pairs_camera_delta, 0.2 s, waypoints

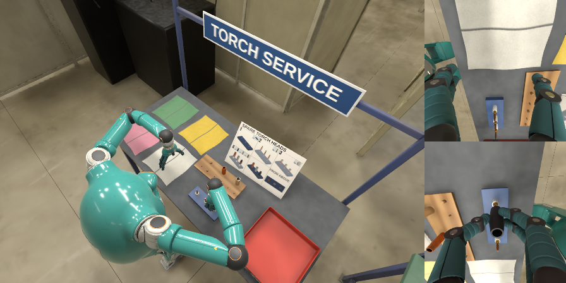R 13 332 1221, 0 58 82, -71 58 -41, 16, tips 0 -17 145, 12 13 145, -12 20 147. L -237 111 1366, 0 59 81, 77 -52 38, 126, tips 0 75 145, 12 -74 147, -12 -74 147. Base. Camera 2166, 0 -58 -82

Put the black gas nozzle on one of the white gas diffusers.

R: position x=+3 y=+2 z=+0 rotation rx=+0.4 ry=-0.8 rz=+0.6 grip=-14 thumb thumb_x=+0 thumb_y=+8 thumb_z=-3 index index_x=+0 index_y=-3 index_z=-1 middle middle_x=+0 middle_y=-9 middle_z=-3 | L: position x=+0 y=+0 z=+0 rotation rx=+0.1 ry=+0.3 rz=+0.3 | base forward=+0 left=+0 turn_left=+0.0
